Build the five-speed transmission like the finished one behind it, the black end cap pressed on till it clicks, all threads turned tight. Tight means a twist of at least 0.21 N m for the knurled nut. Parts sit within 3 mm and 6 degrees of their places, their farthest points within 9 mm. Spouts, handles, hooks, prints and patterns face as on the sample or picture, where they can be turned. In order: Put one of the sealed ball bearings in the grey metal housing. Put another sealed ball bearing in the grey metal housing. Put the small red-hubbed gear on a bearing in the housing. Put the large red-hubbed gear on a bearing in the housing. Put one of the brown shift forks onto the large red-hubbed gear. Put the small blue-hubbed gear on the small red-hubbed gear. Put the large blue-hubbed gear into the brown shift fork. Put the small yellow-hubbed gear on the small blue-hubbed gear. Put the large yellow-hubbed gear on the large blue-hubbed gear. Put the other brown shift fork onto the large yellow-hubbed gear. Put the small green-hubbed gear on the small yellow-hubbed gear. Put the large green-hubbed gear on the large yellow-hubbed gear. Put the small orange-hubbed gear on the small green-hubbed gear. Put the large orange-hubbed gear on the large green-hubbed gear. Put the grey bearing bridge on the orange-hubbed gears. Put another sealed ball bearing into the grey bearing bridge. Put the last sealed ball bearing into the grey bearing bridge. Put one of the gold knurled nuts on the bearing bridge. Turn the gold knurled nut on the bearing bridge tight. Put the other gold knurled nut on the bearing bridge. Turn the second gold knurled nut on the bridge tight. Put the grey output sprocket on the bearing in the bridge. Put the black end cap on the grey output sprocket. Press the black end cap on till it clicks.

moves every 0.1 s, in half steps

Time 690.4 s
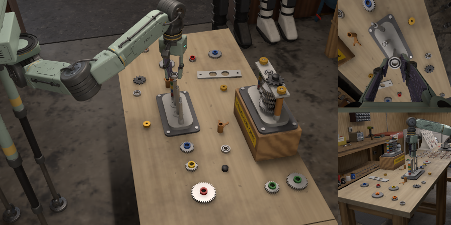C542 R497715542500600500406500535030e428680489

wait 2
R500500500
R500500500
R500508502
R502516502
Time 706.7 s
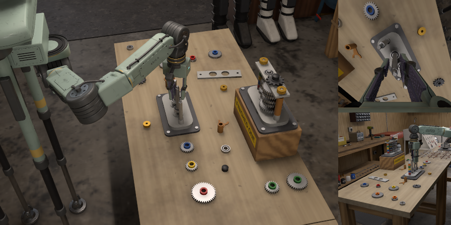C542 R499727530500600500406500534026e435682468

R501424508e505464517
R505444521500500500516e513470520
R510460548e529470531
R514470575e547472546
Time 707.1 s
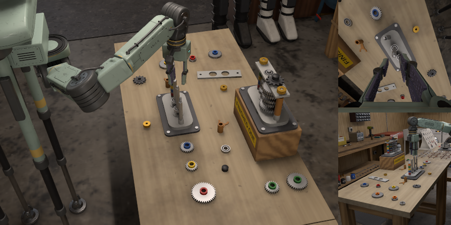C542 R500713534500600500406500535034e438675473

R519482596e560474558
R522496603e561482562
R521504607e560486566
R521510609e560490570
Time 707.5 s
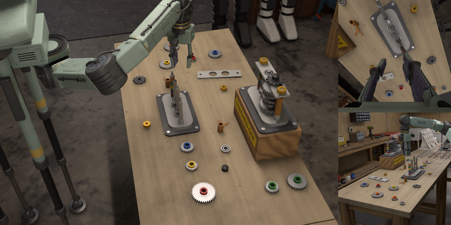C542 R505711556500600500406500535042e451671487

R521516607e557494572
R521520607e557500576
R521524607e552504577
R522526603e548508579
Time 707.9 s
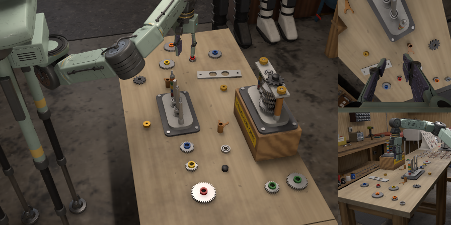C542 R509715578500600499406500535042e463670503

R520532602e544512580
R520538600e542516582
R520546600e537520583
R521550597e534526580
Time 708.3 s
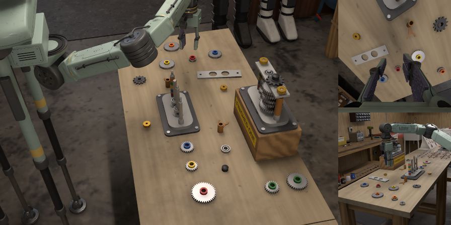C542 R513723600500600499406500535042e471673521

R520558592e530534578
R517566584e525538571
R513574569e521540560
R510572548e516540539
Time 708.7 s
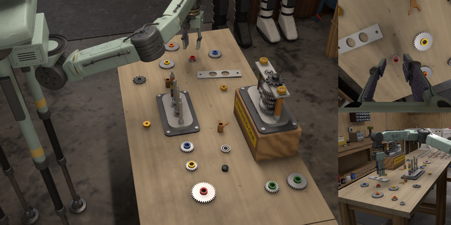C542 R517736617500600499406500535042e477680537

R508558528e509530518
R504538511e505518505
R502520502e502510498
Re500502498
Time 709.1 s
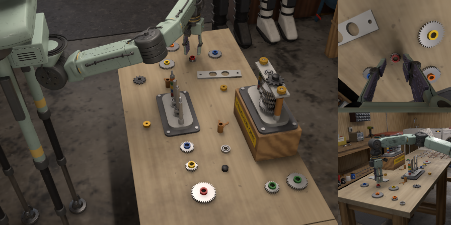C542 R517745621500600500406500535042e479685540

hold
hold
hold
R500506502
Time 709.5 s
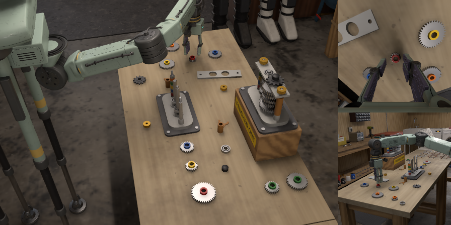C542 R518745621500600500406500535042e479685540

R497512504
R497524504
R498530502
R498528502
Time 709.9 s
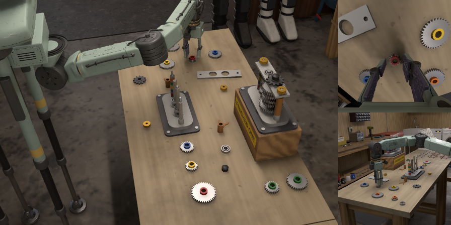C542 R517750622500600500406500535042e479687540

R500520502502500500500
hold
hold
hold
R500500498500500500470
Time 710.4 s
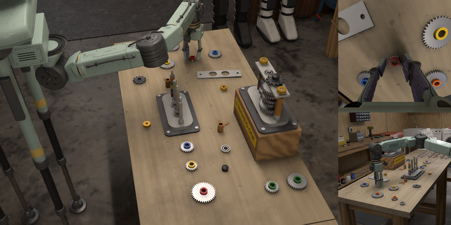C542 R517752622500600500406500535042e479689539

hold
R500500500
hold
hold
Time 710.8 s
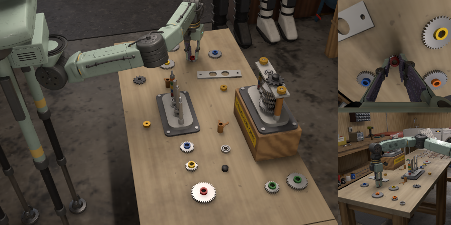C542 R517752622500600500406500534023e479689539

hold
hold
hold
R500494500
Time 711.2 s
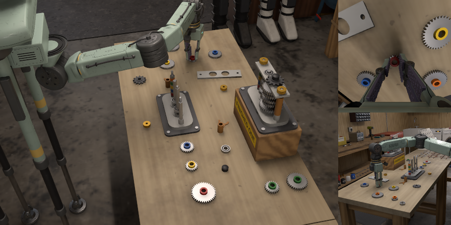C542 R517752622500600500406500534022e479689539

R500482500
R499460494e494476497
R496436485500498500500e491464491
R492420472500496500500e487458478
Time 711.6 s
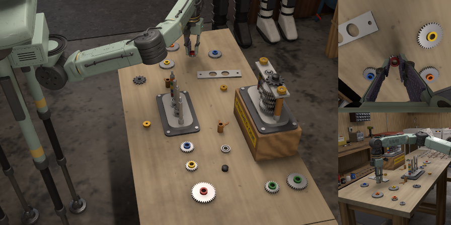C542 R517742620500600501406500534022e478685538

R489412456500496500500e484456463
R485416439500494502500e480458448
R481424428500494502500e476462437
R480432420498494502500e472466433
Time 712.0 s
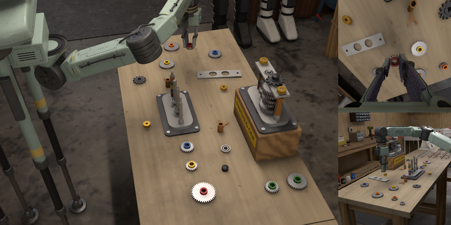C542 R513725607500600501405500530022e474676527

R477438413498492502500e469470428
R476444409500492502500e466476424
R477452405500492500500e460480421
R477460403500492502500e458486420
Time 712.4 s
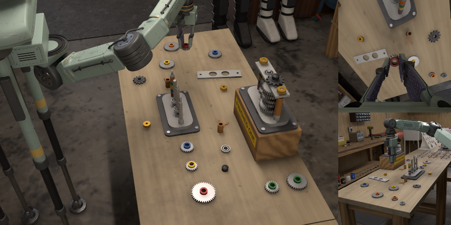C542 R509714587501600501403500524022e467670511

R476466397498492502500e454490420
R474472397498492502500e452498421
R472480394500494500500e448504421
R474488395500494502500e446510422
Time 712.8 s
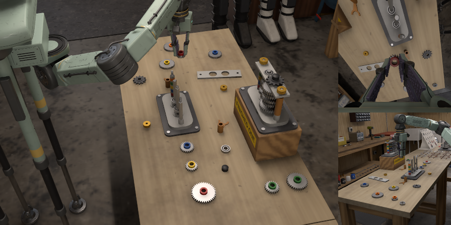C542 R503708566501600501402501519022e456669494

R474496395500494502500e443516424
R475508401500494502500e446522433
R478522409e447526437
R483528432498496500500
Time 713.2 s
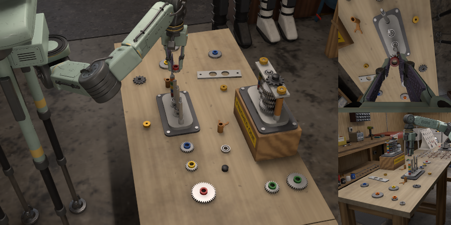C542 R498711546500600501401500516022e444674479

R490528460
R497520483
R499510496500500502500
R500502500
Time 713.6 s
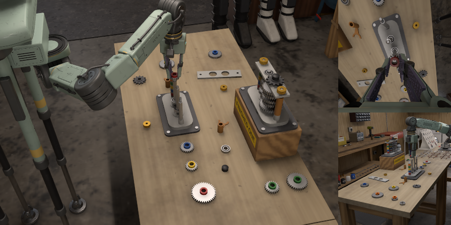C542 R497714542500600500401500515022e441677475

hold
hold
R500508500500502500500
R500518500
R500528500
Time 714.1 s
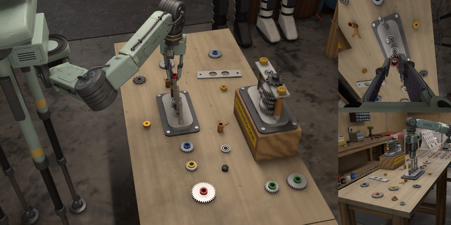C542 R497716542500600500401500516022e442678475

R500534500e497510493
R500552500
R500570500
R500578500
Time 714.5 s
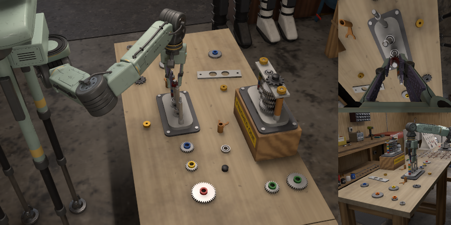C542 R497727542500600500401500516022e442683473

R500574500e502534490
R500558500e499524492
R500538500e499512496
R500526500e499512496
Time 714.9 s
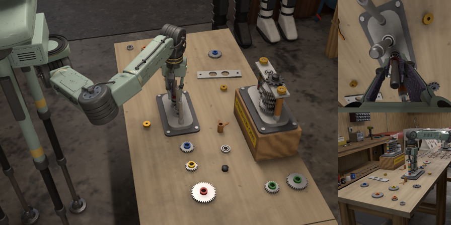C542 R497739542500600500401500516022e442688471

R500522500
R500524500
R500534500
R500540500
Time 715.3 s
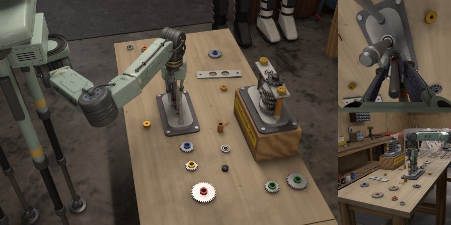C542 R497742542500600500401500516022e442690471

R500538500
R500532500
R500532500
hold
hold
